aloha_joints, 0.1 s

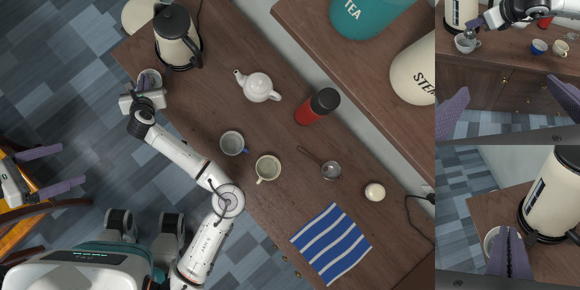R joints 100 28 -95 86 -117 58 54, 687 -80 967, 70 18 -69, 24 -97 -1, 3. L joints 99 63 -62 131 -76 63 46, 393 75 1097, 40 -68 -62, -60 -71 38, 128. Torso joints 273. Camera 387 -333 1962, 10 0 -100, 7 -100 0
[1.720, 1.094, -1.078, 2.291, -1.325, 1.105, 0.803, 1.00, 1.739, 0.490, -1.660, 1.504, -2.046, 1.020, 0.949, 0.02, 0.273]

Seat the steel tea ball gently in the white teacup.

[1.720, 1.094, -1.078, 2.291, -1.325, 1.105, 0.803, 1.00, 1.732, 0.485, -1.662, 1.494, -2.050, 1.014, 0.947, 0.00, 0.273]
